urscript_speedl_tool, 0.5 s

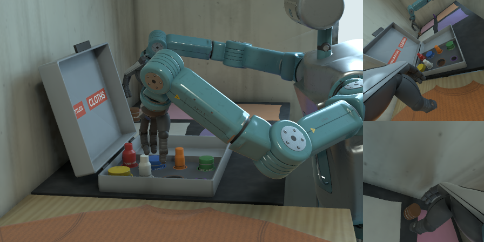R -182 438 2053, 0 100 -1, -78 1 62, 64, tips 15 7 125, 21 86 125, 4 86 126. L -68 386 1203, 0 100 -1, 37 -1 -93, 60, tips 15 -9 124, 21 -83 126, 4 -84 126. Base. Camera 540, -1 25 97, 100 3 0

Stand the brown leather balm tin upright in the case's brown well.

speedl(in_tool([-0.014, 0.030, 0.005, 0.00, 0.01, 0.08]), a=5) # right
rq_move(86) # right
set_thumb([0.000, 0.000, 0.000]) # right
set_index([0.000, 0.000, 0.000]) # right
set_middle([0.000, 0.000, 0.000]) # right
speedl(in_tool([0.000, 0.000, 0.000, 0.00, 0.00, 0.00]), a=5) # left
rq_move(96) # left
set_thumb([0.000, 0.000, 0.000]) # left
set_index([0.000, 0.000, 0.000]) # left
set_middle([0.000, 0.000, 0.000]) # left
set_base([0.000, 0.000, 0.000])
